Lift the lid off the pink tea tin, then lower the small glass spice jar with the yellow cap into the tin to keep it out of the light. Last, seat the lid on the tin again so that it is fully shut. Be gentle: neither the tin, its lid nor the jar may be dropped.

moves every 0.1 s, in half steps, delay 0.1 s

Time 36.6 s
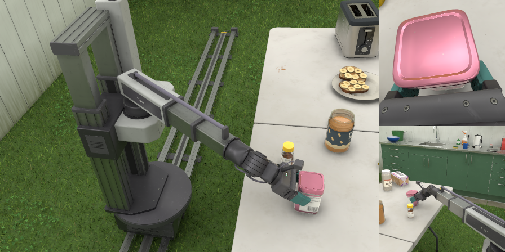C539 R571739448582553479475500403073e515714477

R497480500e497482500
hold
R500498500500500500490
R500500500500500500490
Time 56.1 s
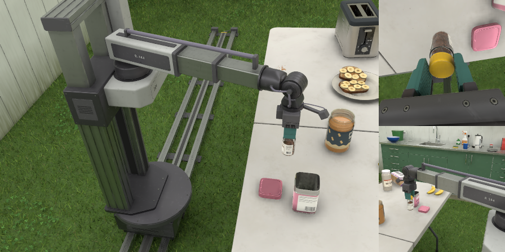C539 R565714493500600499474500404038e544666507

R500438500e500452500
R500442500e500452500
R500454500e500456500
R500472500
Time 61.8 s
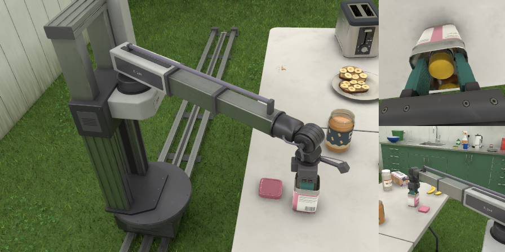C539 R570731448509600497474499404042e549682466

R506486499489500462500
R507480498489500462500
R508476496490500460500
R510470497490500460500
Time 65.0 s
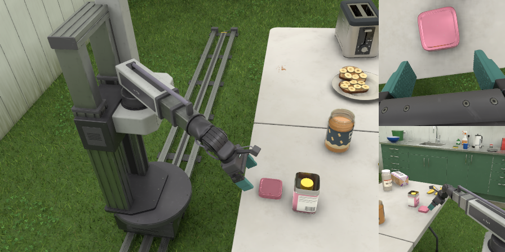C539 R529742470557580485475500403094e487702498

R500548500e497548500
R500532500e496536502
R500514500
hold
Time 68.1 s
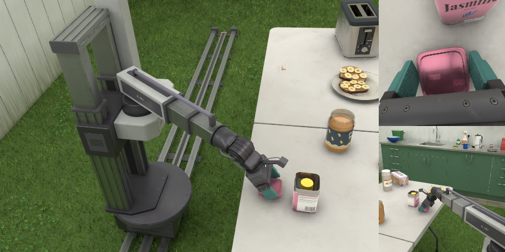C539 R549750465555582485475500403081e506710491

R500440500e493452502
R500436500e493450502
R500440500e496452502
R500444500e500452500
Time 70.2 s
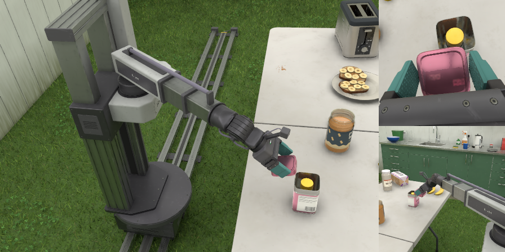C539 R558717459574564478473498404081e505686489

R571498451488500503500
R557502460489500504500
R532510477492502511500
R514520491496502519500
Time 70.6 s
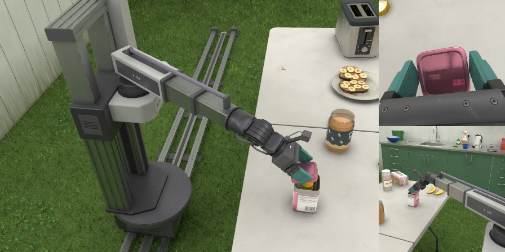C539 R571717450572563472473489404081e518686482

R504524498500504520500
R501522498503504517500
R504514495503502512500
R506508492
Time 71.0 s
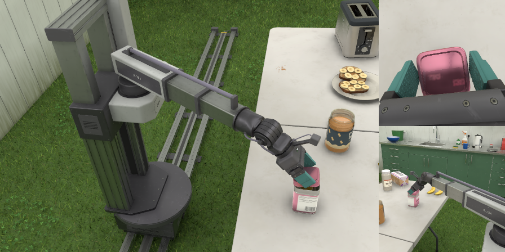C539 R572721449563572471472486405081e524686481

R506504489503500502500
R506506489506500502500
R503508492509500504500
R504512495512500507500
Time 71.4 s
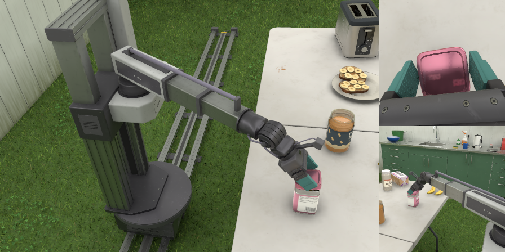C539 R573723447561574473473488405081e526686479

R501514498514502508500
R500514500516502509500
R499512502514500508500
R498510503511500508500
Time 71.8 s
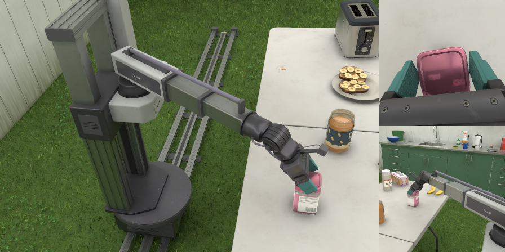C539 R574725447557580481472496404081e528686475

R499506502506500505500
R499502502503500502500
hold
hold
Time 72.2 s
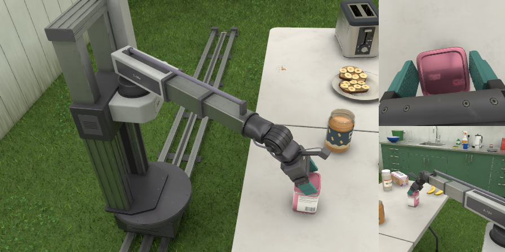C539 R573726447555582484472500404081e529686473

hold
R500502500
R500506500
R500508500
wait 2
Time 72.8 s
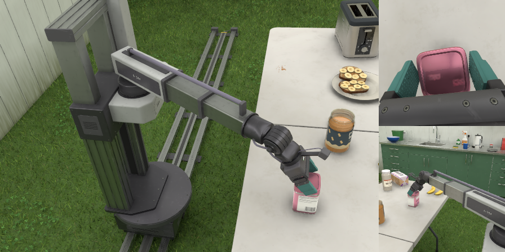C539 R573727447555582484472500404081e529687473

hold
R501502498500500500500
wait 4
R501502498500500500513
hold
hold
hold
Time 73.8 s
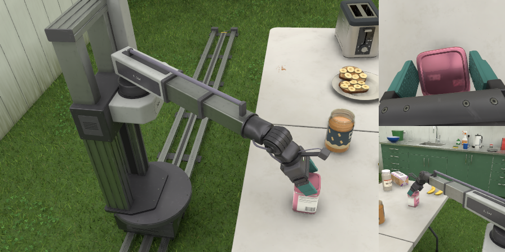C539 R573727447555582484472500404081e529687473

hold
hold
R489498504
R467494511499500494500
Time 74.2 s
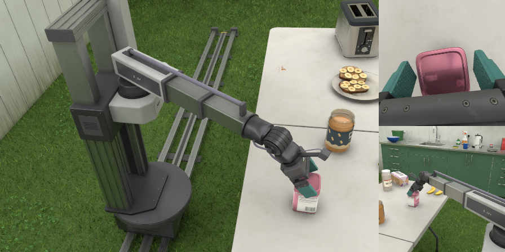C539 R573727447555582484472500404094e529687473

R439488519498500489500
R412482525496500485500
R397478528494500481500
R390474531494500478500
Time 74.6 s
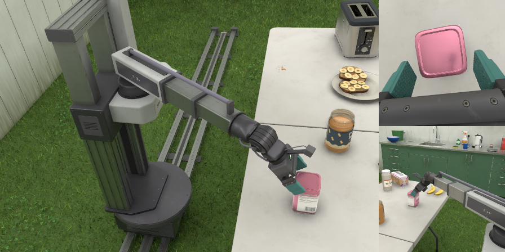C539 R563725450560578483472500404094e517687477

R403476527494500481500
R423480520496500485500
R453488513497500490500
R478494506
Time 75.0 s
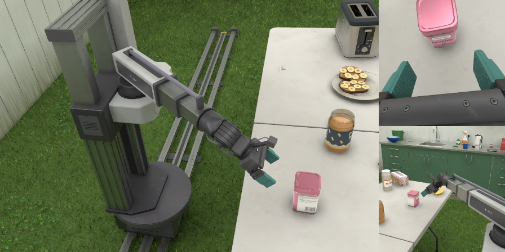C539 R543721456570568480472500404094e495687486

hold
hold
hold
hold
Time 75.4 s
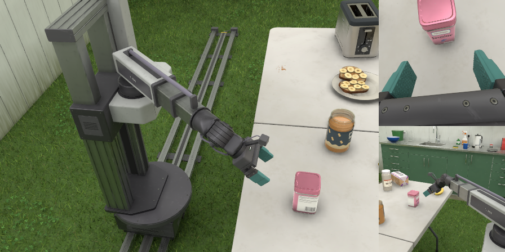C539 R541720456572567479472500404094e491687487

hold
hold
hold
hold
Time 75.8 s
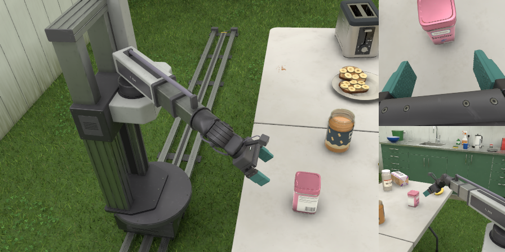C539 R541720456572567479472500404094e492687487

hold
hold
hold
hold
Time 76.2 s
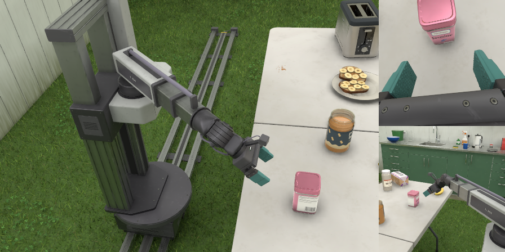C539 R541720456572567479472500404094e492687487

done
